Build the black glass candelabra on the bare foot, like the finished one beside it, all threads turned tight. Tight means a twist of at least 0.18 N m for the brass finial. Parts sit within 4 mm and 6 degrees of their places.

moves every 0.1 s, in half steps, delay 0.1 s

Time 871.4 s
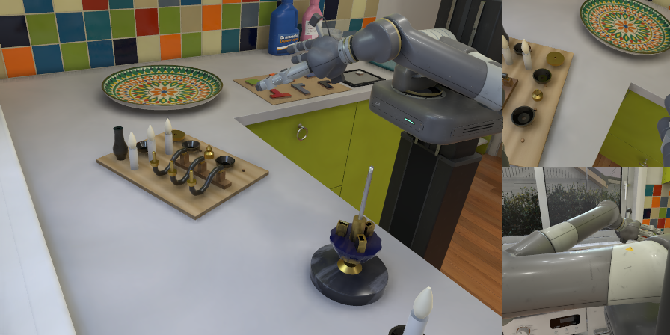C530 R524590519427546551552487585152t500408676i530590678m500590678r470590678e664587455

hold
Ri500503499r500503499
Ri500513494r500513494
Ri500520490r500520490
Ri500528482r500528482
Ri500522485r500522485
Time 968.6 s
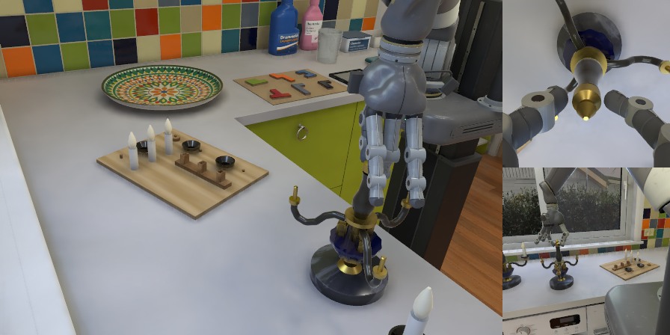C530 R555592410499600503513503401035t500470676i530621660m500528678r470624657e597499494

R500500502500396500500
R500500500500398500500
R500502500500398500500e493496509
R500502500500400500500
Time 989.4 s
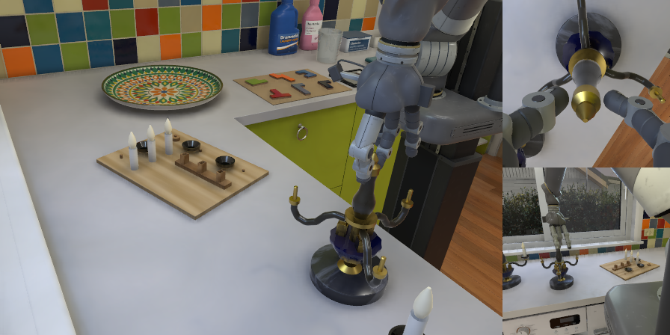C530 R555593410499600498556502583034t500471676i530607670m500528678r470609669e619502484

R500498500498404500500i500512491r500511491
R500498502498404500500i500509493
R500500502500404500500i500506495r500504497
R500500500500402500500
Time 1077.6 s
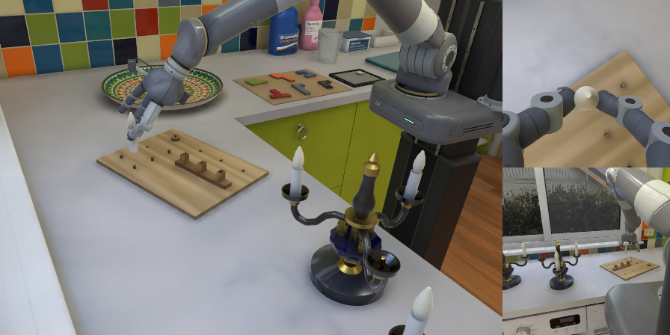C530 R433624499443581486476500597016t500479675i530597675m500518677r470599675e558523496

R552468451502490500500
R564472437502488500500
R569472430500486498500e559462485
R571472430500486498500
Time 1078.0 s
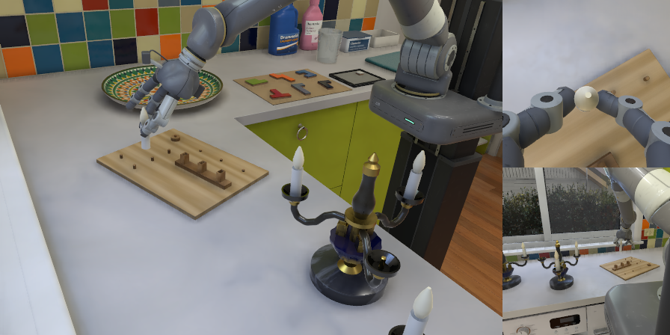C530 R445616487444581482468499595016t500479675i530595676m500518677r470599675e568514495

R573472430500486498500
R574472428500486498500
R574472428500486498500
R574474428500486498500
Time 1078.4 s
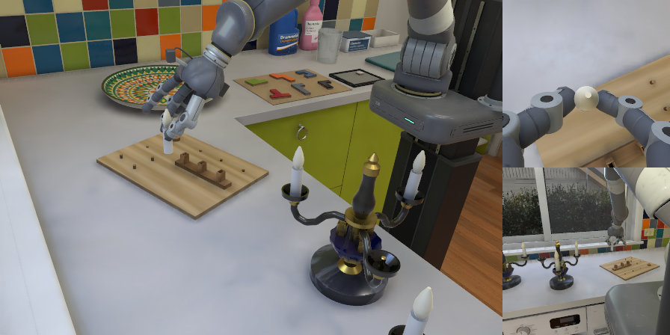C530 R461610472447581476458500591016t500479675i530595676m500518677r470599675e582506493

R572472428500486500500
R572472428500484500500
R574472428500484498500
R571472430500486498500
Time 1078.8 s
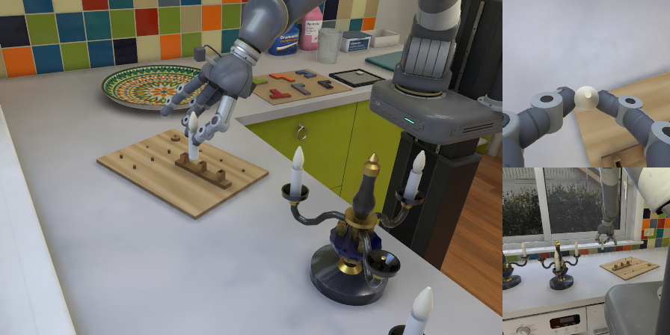C530 R477604456450581470448499586016t500479675i530595676m500518677r470599675e595500494

R572474428500486498500e555490496
R574472428500486498500
R574472428500486498500
R571472430500486500500
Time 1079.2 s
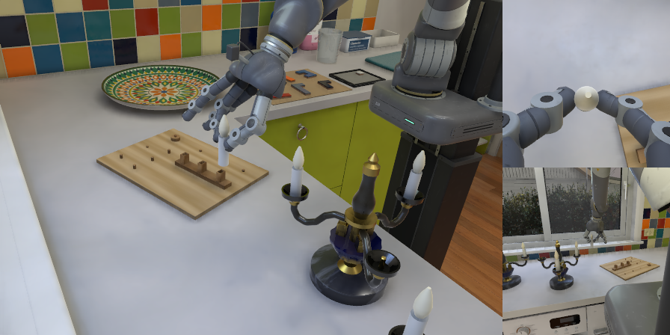C530 R494598439454582465440499580016t500479675i530595676m500518677r470599675e607497494

R572472428500484500500
R574472426502484498500
R572472428502486498500
R572472428500486500500
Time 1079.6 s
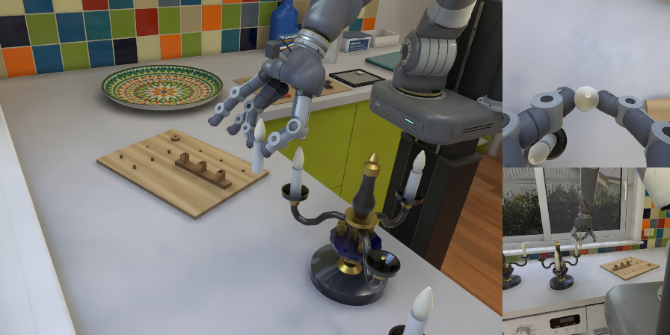C530 R510592424458582461431499572016t500479675i530595676m500518677r470599675e616495495

R571474430500486500500
R573472430500484500500
R574472426500484500500e533504493
R572472428500486498500
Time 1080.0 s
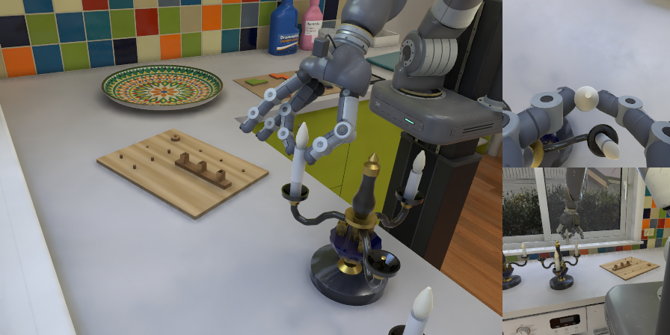C530 R526585408463582457423499564016t500479675i530595676m500518677r470599675e624495495

R572472428500486498500
R572474428500486500500
R571478430500486500500
R568494436500486500500
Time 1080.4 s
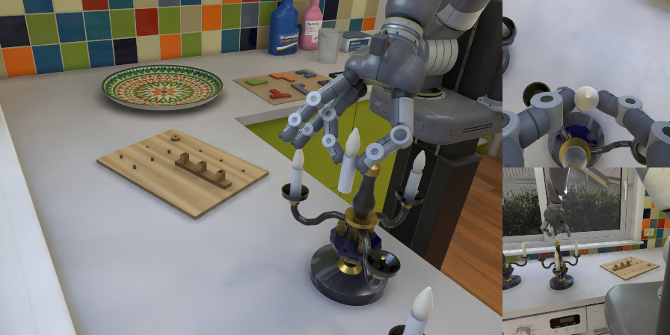C530 R542580391467583454417498556016t500479675i530595676m500518677r470599675e631497492

R557512444500488500500
R543538456498490500500
R531558468498492500500
R517566484
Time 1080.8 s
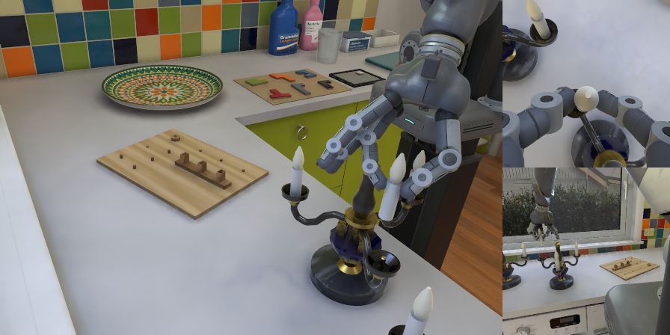C530 R554585380471583451413498549016t500479675i530595676m500518677r470599675e634500488

R507562493
R502546500
R500530502
R500512502
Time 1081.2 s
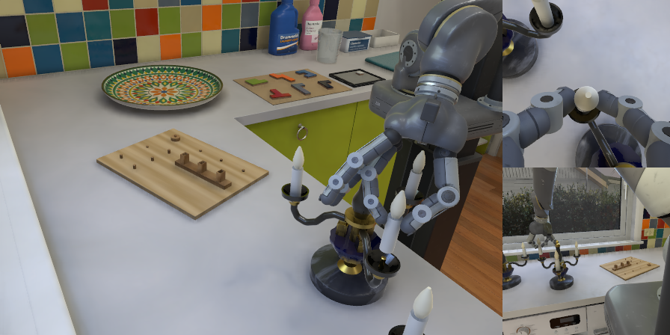C530 R556597378472583451412498548016t500479675i530595676m500518677r470598675e633503484

R500502502
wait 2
R500500500
R500504500500500498500
R500508500
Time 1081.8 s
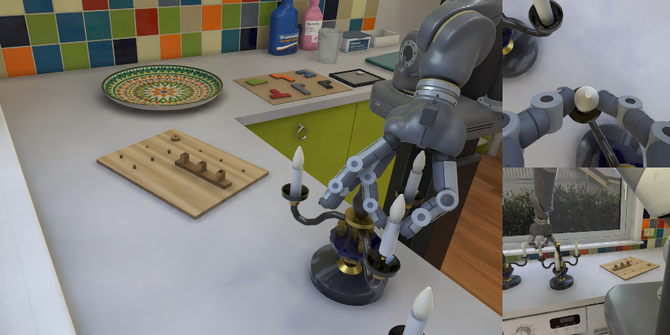C530 R556598378472582451412499548016t500479675i530595676m500518677r470598675e633503483

R500510500500500498500e501506494
R500510500e501506492
R500510500
R500512502502500500500
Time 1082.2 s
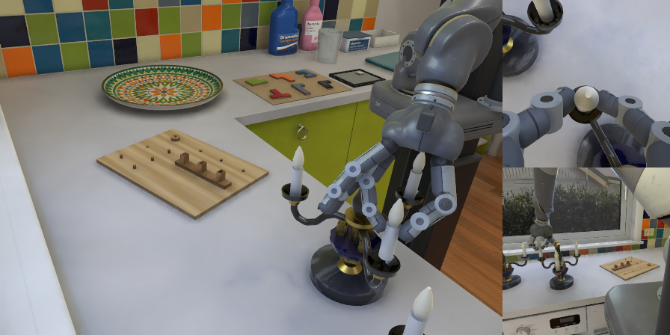C530 R556600378473583451412500548016t500479675i530595676m500518677r470598675e633504482

R500512502
R502510500
R500508502
R500508502
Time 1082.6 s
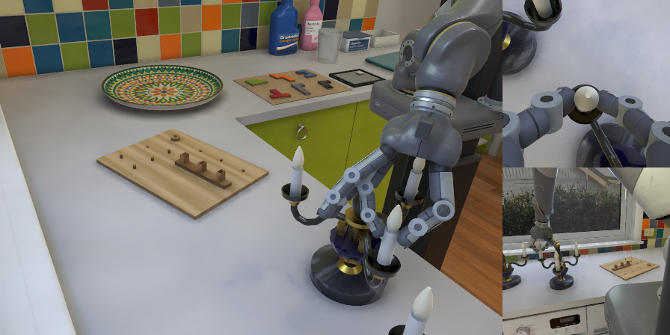C530 R556602378473583452412499548016t500479675i530595676m500518677r470598675e632505481

R500510502502500500500
R500510502
R500510500
R500508502
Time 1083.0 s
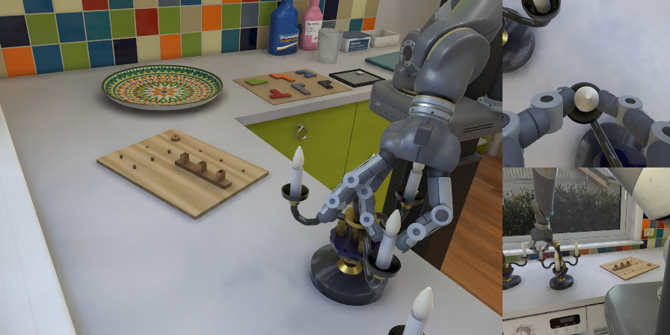C530 R556605378473584453412499548016t500479675i530595676m500518677r470598675e632505480

R500504502
R500502500
hold
hold
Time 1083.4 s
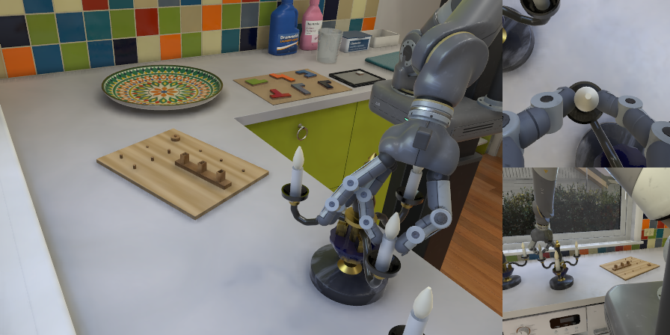C530 R556606379473584453412499548016t500479675i530595676m500518677r470598675e632506480

Rt500505499m500492498
Rt500499500m500499500
Rt500498500m500501500
Rt500497500m500503500
Rt500497500m500504500
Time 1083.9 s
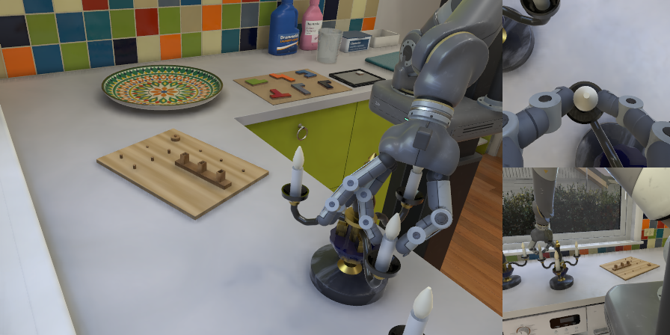C530 R556606379473584453412499548019t500477675i530595676m500519677r470598675e632506480

R500498502t500493500i500508496m500508500r500507496
R503482507t500494500i500516491r500515491
R506464513t500496500i500517490r500520487
R509442518t500490501i500516490m500511501
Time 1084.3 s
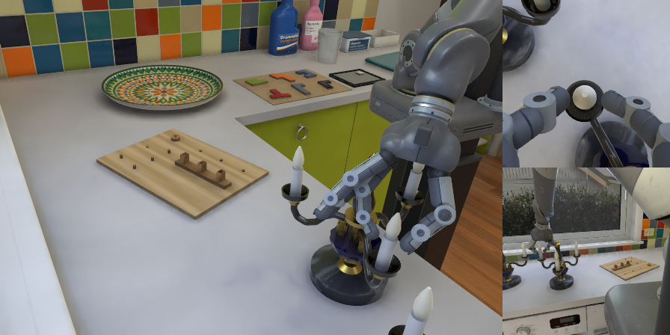C530 R556603379473584453412499548032t500471675i530605671m500526677r470608670e633505481

R509428518t500484501i500513491m500517501r500512490
R506412513t500485500i500510492r500508493
R503402507502500498500i500508494
R502400502
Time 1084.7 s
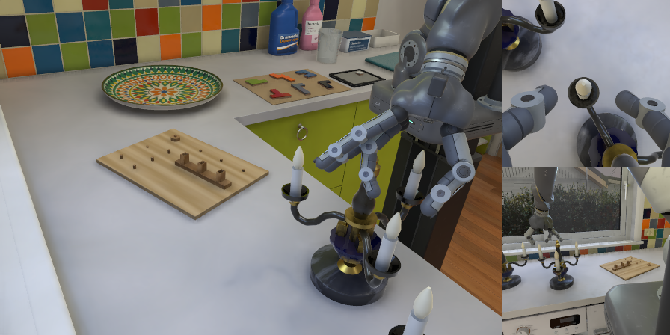C530 R558586383473584452412499548060t500458676i530620660m500541678r470622659e635499489

R500406500
R500420498t500499500
R498436500e503496507
R498456500
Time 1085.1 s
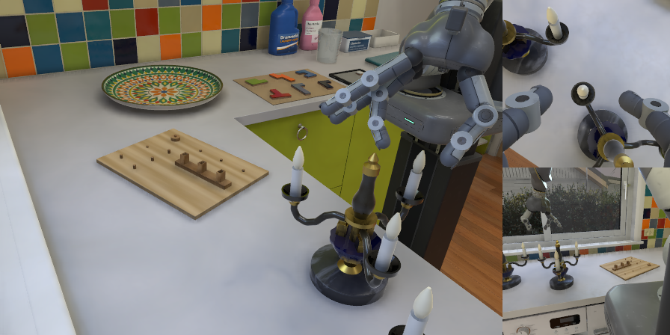C530 R558567383473584453412499548065t500455676i530624657m500543678r470624657e635496494

R500472498
R500486500
hold
hold
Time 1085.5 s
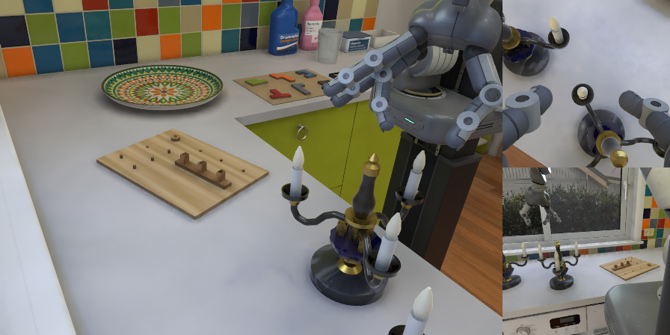C530 R558562383474584453412499548065t500455676i530624657m500543678r470624657e636496494

R500500500
hold
hold
hold
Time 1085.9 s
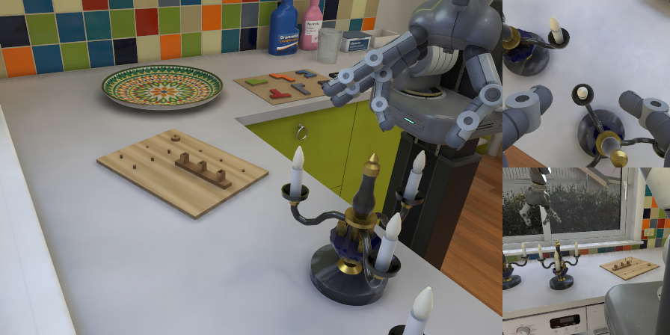C530 R558562383474584453412499548065t500455676i530624657m500543678r470624657e636496494

hold
hold
hold
hold
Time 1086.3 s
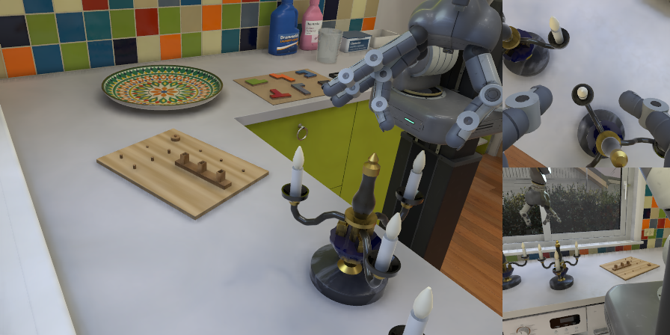C530 R558562383474584453412499548065t500455676i530624657m500543678r470624657e636496494

done
